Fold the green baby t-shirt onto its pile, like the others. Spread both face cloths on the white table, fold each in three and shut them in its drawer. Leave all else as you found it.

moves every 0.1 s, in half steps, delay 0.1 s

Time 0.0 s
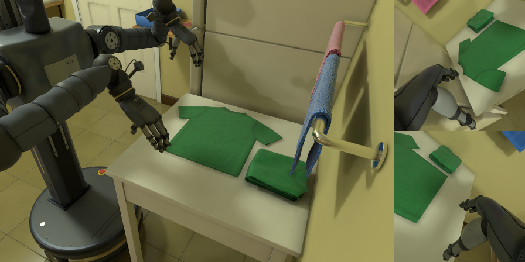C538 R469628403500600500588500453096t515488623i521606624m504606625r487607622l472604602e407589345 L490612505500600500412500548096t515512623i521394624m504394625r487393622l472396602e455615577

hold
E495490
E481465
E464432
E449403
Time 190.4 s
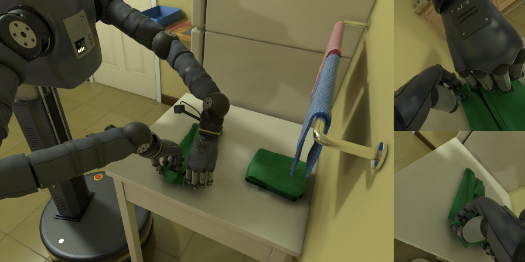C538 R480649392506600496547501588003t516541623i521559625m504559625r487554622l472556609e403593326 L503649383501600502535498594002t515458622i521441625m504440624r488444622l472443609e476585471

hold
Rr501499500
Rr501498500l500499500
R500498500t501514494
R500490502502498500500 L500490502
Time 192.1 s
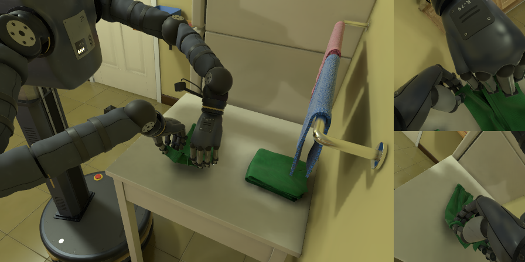C538 R483632400509599505539492592003t516540623i521558626m504558625r488553622l472554609e409593327 L506632390502600507530493595002t515458622i521441625m504440624r488444622l472443609e485574481

R513476534507500497500 L513476534509500497500
R513480534509500497500 L513480536509500497500
R513484534509498497500 L515482537509500497500
R515488537507498497500 L515486537509500497500t502489496
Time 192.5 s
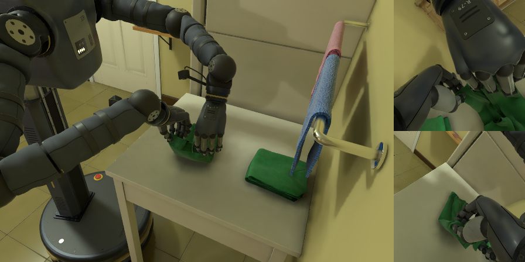C538 R486628408511599511538486591003t516540623i521558626m504558625r488553622l472554609e414596329 L509628398504599513530486594002t515458622i521441625m504440624r488444622l472443609e487570486

R514490539507498497500 L516490539509498497500
R514490539509498495500 L514492541508498499500m501503499
R516492539509498495500 L516492541508498499500r500501500e508480524
R516494539509498495500 L516494539509498497500e506482525
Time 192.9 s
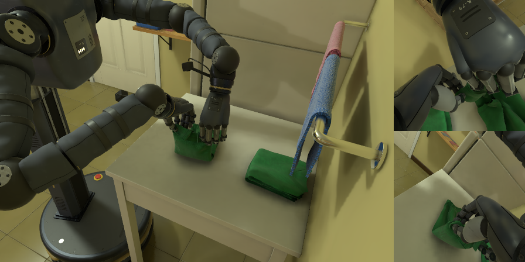C538 R489626416514598517536479591003t517541623i521558626m504558625r488553622l472554609e419600333 L512626407505598519528480594002t515458622i521441625m504440624r488444622l472443609e489567492

R516498539509500497500 L516496539509500497500e504490525
R514502539509500497500 L514504539509500497500e505494521
R514508539507500497500 L514508539509500497500
R514514539507500497500 L514514539508500499500
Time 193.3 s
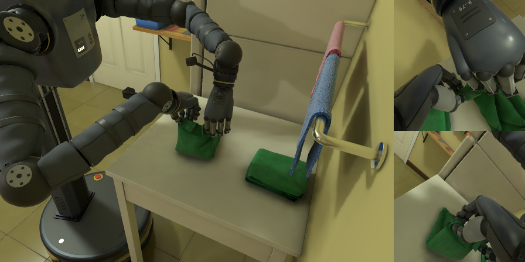C538 R492626425516596522535473590003t517541623i521558626m504558625r488553622l472554609e424604338 L516626416508596526527473592002t515458622i521441625m505440624r488445622l472443609e490565497

R515516537507498495500 L516516537508500499500
R513520534507498495500 L515520533507500497500
R511522530507500497500 L513522530507500497500
R510520528507500497500 L510522528506500499500
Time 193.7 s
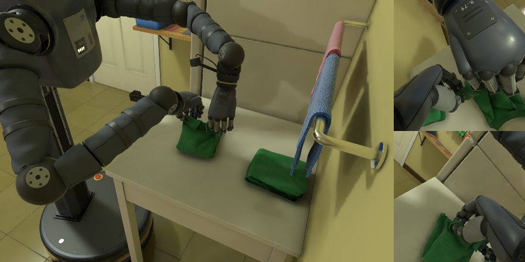C538 R496630433518594527534468588003t517541623i521559626m504558625r488553622l472554609e426609343 L519630423509595531527468591002t515458622i521441625m505440624r488445622l472443609e491567501

R510520526507500497500 L510520526506500499500
R508520524 L508520524507500497500
R509522522504500499500 L508522524
R507522519504500499500 L507522519504500499500
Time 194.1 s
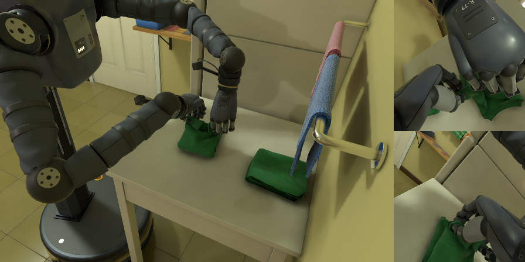C538 R498635438519593531533464587003t517541623i521559626m504558625r488553622l472554609e427613347 L521635429510593534526464590002t515458622i521441625m505440624r488445622l472443609e491568503

R507522519504500499500 L507522517
R505522517 L506522515504500499500
R506522515502500498500 L506522515e499502506
R504520513503500496500 L506520513502500498500
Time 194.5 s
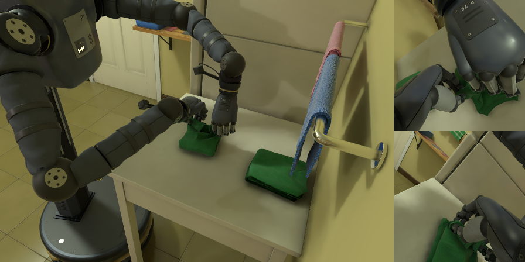C538 R499640442520592533533462586003t517541623i521559626m504558625r488553622l472554609e428616351 L523640433511592537526462588002t515458622i521441625m505441624r488445622l472443609e491570504

R504520511504500499500 L506518513502500498500
R505518509 L502518510
R503516509502500498500 L503516509502500500500
R501510504 L501510504
